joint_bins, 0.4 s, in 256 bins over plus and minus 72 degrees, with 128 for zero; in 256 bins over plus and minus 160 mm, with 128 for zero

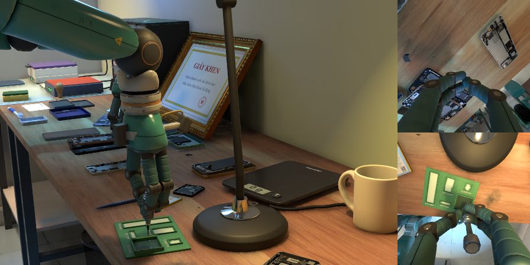R joints 126 105 -118 99 103 -68 95, 450 -500 76, 1 0 -100, 15 -99 1, 4, tips 0 -10 145, 12 9 146, -12 13 146. L joints 108 31 -73 51 -78 94 -95, 580 46 55, -29 -12 -95, -70 -65 29, 0, tips 0 6 145, 12 -4 146, -12 -3 146. Torso joints 382. Base. Camera 172 -1256 391, 43 87 -25, 90 -45 -2

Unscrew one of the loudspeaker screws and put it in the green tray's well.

128 134 130 133 126 125 128 0 128 128 128 128 128 128 128 128 128 128 128 128 128 128 128 128 0 128 128 128 128 128 128 128 128 128 128 128 128 128
